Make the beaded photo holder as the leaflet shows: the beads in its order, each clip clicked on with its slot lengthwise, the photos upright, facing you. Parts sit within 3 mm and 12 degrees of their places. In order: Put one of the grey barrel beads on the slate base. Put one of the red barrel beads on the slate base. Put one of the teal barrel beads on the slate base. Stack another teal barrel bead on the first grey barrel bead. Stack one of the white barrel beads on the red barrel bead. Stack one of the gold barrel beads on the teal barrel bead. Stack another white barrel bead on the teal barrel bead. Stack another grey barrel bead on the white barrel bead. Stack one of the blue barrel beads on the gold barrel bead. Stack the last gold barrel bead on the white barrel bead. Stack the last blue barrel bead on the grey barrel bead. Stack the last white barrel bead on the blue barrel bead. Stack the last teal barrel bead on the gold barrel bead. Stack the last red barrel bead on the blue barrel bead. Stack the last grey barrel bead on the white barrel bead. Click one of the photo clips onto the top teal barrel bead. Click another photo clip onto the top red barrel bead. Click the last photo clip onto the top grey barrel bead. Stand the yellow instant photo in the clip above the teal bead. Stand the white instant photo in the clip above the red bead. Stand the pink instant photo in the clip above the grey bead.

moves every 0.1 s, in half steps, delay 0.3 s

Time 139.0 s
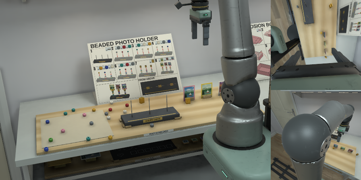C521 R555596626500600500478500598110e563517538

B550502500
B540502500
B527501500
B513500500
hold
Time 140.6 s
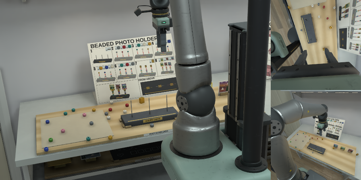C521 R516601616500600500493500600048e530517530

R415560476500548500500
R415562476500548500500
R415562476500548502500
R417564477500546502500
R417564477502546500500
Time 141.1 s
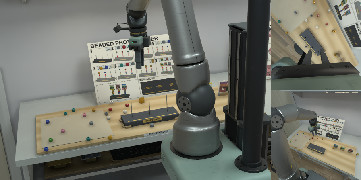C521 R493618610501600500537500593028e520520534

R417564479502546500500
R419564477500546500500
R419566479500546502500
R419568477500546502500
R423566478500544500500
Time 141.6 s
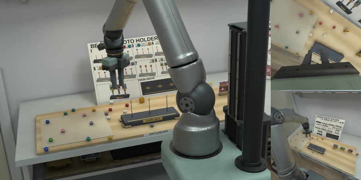C521 R470635603501600500574499568028e503526539

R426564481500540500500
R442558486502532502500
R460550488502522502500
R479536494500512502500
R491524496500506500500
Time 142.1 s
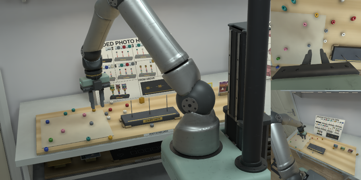C521 R449654598501600500594499533028e485537541

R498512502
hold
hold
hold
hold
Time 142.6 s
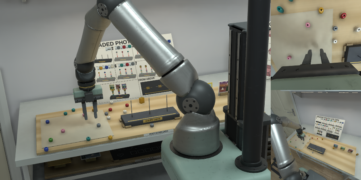C521 R445661597500600500597500524028e481541542

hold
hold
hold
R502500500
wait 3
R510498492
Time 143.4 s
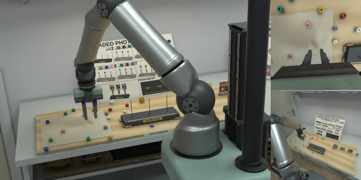C521 R445661597500600500597500525028e481540542

R522496482
R539496469
R551498461
R553500460
R546502467
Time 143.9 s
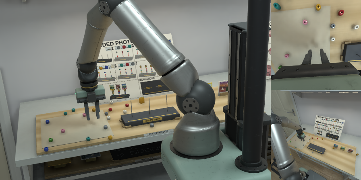C521 R450660593500600500597500525028e484537539

R531504478
R519502488500498500500
R509502494
hold
R498500500
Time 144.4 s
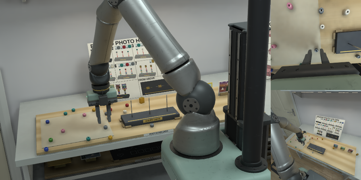C521 R460661585500600501597500525028e490532536

hold
hold
hold
R500514500
R500526500500500500493
R500530500
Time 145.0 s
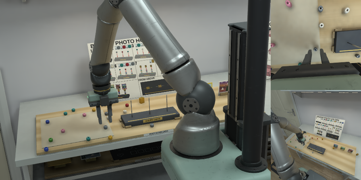C521 R460661585500600500597500525028e490532536

R500524500
R500514500
hold
hold
R500500500500500500490
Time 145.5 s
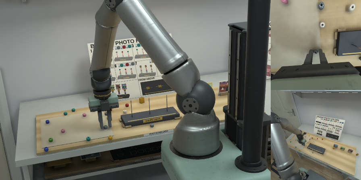C521 R460667585500600500597500525021e487535539

hold
hold
hold
R500500500500500500495
hold
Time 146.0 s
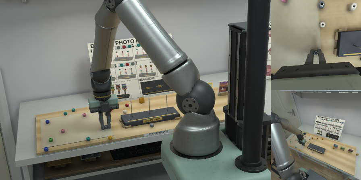C521 R460667585500600500597500525015e487535539

hold
R500486500
R504470503
R518450510
R537436518
R554428525
R563428529
R565434532
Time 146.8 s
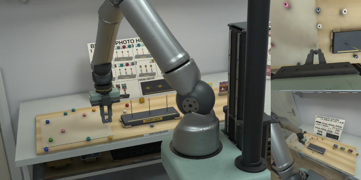C521 R464657587500600501597500525015e494530536

R565440532
R559456529
R550476525
R532496515
R516508509
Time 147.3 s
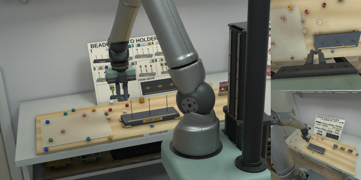C521 R482640595500600500597500525015e510522533

R507510504
R502508500
R500504500
hold
hold
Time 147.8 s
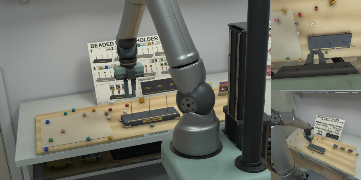C521 R487641598500600500597500525015e511522534

hold
R500510500
R500518500
R500524500
R500530498
R498544500
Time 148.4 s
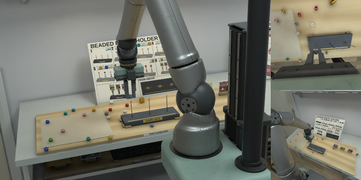C521 R487642598500600500597500525015e509523535

R500558500
R500562500
R500556500
R500542500
R500526500
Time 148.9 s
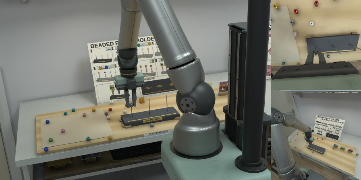C521 R486654598500600500597500525015e502528542

hold
R500502500
hold
hold
R500500500498500500513
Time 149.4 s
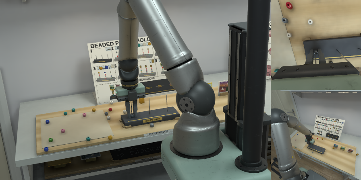C521 R486662598500600500597500525015e500530546

hold
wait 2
R500498500
R500486500
R500468500
R498440500
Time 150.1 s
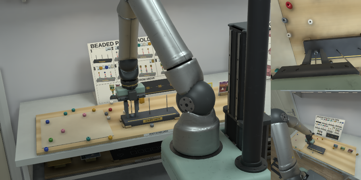C521 R486662598500600500597500525028e500530546

R498418502
R494418509
R483434521
R464472544
R448510565
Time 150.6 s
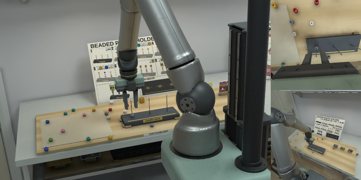C521 R486647598500600500597500525028e507524537

R439536577
R439544577
R440550575
R444552572
R456550556
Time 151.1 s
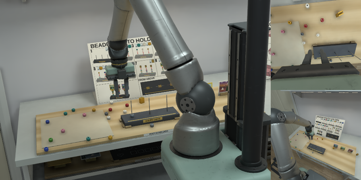C521 R474646613501600499597500525028e495533548

R467548540
R481538523
R492526511
hold
hold
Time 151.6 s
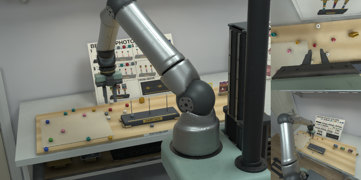C521 R462659628501600499597500525028e485548560

hold
R500514500
R500528500500500500493
R502532500
R502524500
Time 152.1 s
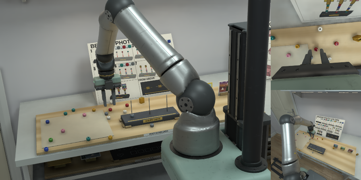C521 R462662629500600500597500525028e485549561

R500514498
hold
hold
R500500502500500500490
hold
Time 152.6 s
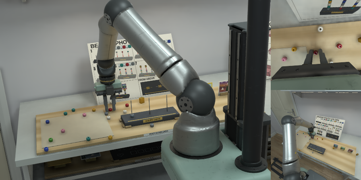C521 R462668629500600499597500525021e483552563

R500500500
hold
R500500500500500500495
R500500500
hold
R500498500
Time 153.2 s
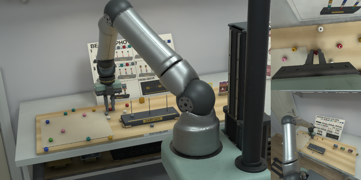C521 R462668629500600499597500525015e483552563

R500488500
R505476497
R519460488
R537446477
R556444467
R568450459500502500500
R572452456
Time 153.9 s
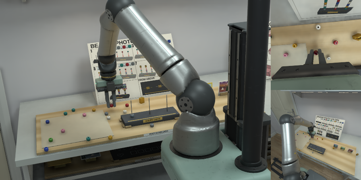C521 R466659626500600500597500525015e487545559

R575454454500500500500
R577458453
R575460452
R572462456
R568470459
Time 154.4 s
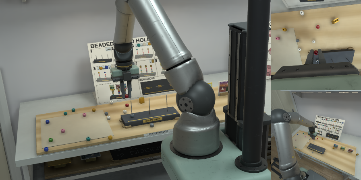C521 R486646614499600500597501525015e502529547

R558482465
R547494471
R528506481
R516510491
R507508497
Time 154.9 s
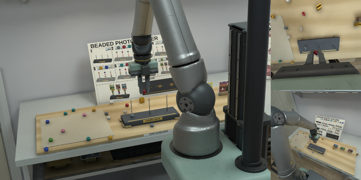C521 R502640603499600500597500525015e516521537

hold
hold
hold
R500510502
R500518500
R500524500
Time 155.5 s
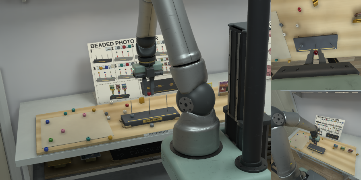C521 R505641602500600500597500525015e516521537

R500528500
R498544500
R498556500
R500560500
R500558500
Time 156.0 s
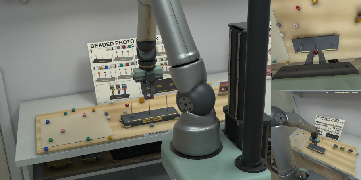C521 R505648602500600500597500525015e512524542

R500542500
R500526500
hold
hold
R500500500
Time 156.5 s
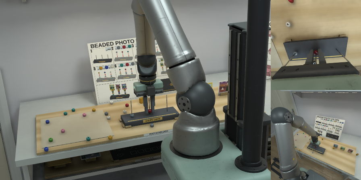C521 R504662602500600500597500525015e507529551

hold
R500500500500500500513
hold
hold
hold
R500498500
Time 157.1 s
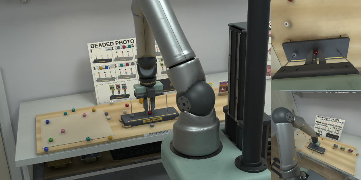C521 R504663602500600500597500525029e507529551

R500486500
R500468500
R500440500
R498420502
R491418504
R478430510
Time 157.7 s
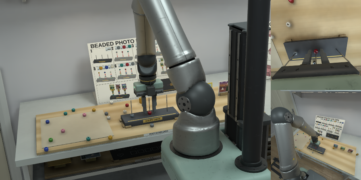C521 R504658602500600500597500525028e510526546

R447458520
R418488530
R401508535
R399514536
R399516536
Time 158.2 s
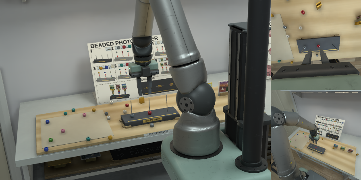C521 R496640606500600500597500525028e510524539

R398520538
R399522536
R401522537
R401522537
R401524537
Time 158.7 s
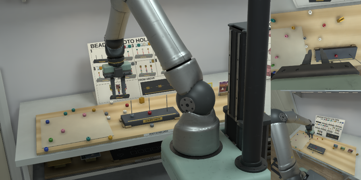C521 R468645616500600500597500525028e493535548

R401526537
R401528537
R403528535
R410530532
R429532528
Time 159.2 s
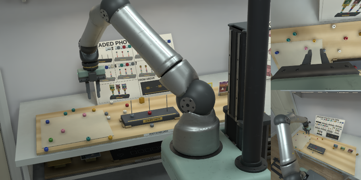C521 R441651626500600500597500525028e477552557

R447532522
R469526512
R487522505
hold
hold
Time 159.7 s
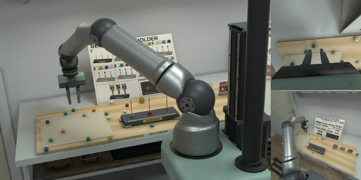C521 R421659633500600500597500525028e469570564

R500500500
hold
R500504500
R500514500
R500526500500500500493
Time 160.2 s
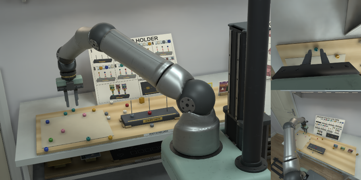C521 R420662634500600500597500525028e469571564

R502528500
R502522500
R500514500
hold
hold
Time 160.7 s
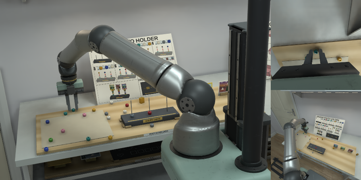C521 R420667634500600500597500525021e468574565

R500500500500500500490
R500500500
hold
hold
R500500500500500500495
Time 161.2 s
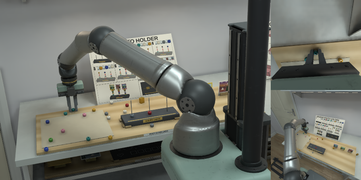C521 R420668634500600500597500525015e468574565

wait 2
R502486500
R509472498
R530462492
R556458485
R580460480
R593466476
R599470475
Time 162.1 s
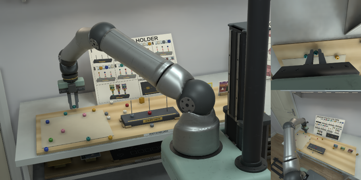C521 R425662633500600500597500525015e471565562

R601472476
R599474475
R599474475
R599474475
R601476474
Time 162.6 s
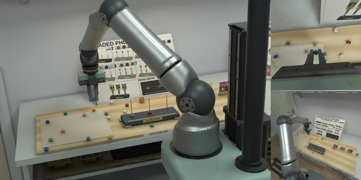C521 R451653626499600500597501525015e485545555

R599478473
R599476475
R601478476
R601480474
R599482475
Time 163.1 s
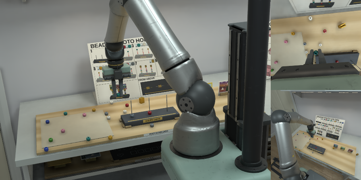C521 R478646619499600500597501525015e500531549

R599482475
R597484475
R593486476
R577492481
R560500484
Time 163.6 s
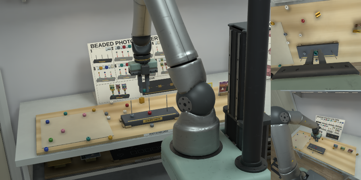C521 R506641612499600500597501525015e515523542

R539508490
R519512496
R506510499
hold
R500500500
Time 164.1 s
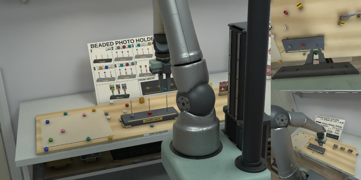C521 R522641607500600500597500525015e521521540

hold
R500500500
R500508500
R500518500
R500524500
R500530500
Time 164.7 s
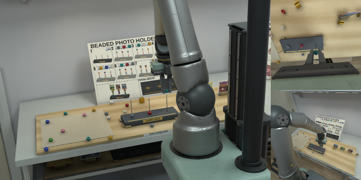C521 R523642607500600500597500525015e521521541

R500544500
R500556500
R500560500
R500556500
R500542500
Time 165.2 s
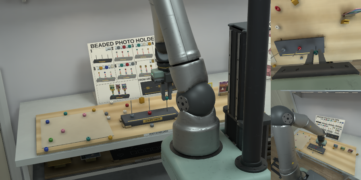C521 R523653607500600500597500525015e517525549

R500526500
hold
R500502500
hold
hold
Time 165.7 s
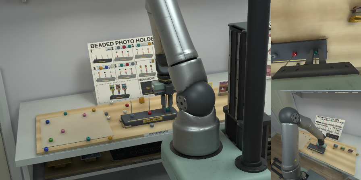C521 R523663607500600500597500525015e515529556

R500500500500500500513
hold
hold
hold
R500498500
R500486500
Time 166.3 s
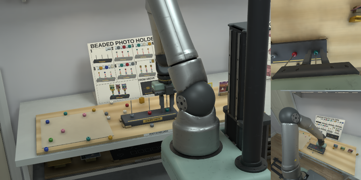C521 R523662607500600500597500525028e515529556

R500468500
R500442500
R498420500
R491416494
R478428487502500500500
R451454472504500501500
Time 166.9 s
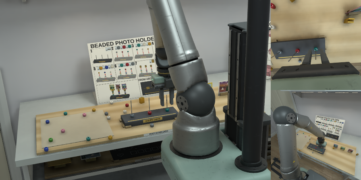C521 R523650607500600500597500525028e518524547

R425480456506500501500
R410498449508500502500
R409508447508500502500
R407514446508500502500
R407520448509500504500
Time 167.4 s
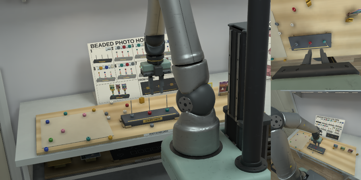C521 R507640598499600505597500525028e522519531

R409522447509498504500
R409524447507498504500
R409526447507500504500
R409526447508500502500
R411526447508500502500
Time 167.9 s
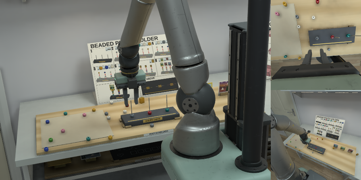C521 R482645584497599513597500525028e516519526

R410528449509500504500
R412530451509500504500
R418530453507500504500
R433532460505500503500
R453532472
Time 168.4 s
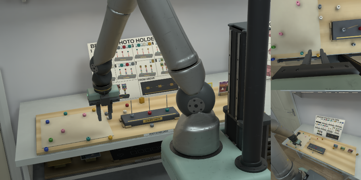C521 R457653570495597522597499525028e500524519

R473528484502500502500
R489522494
hold
hold
R500500500
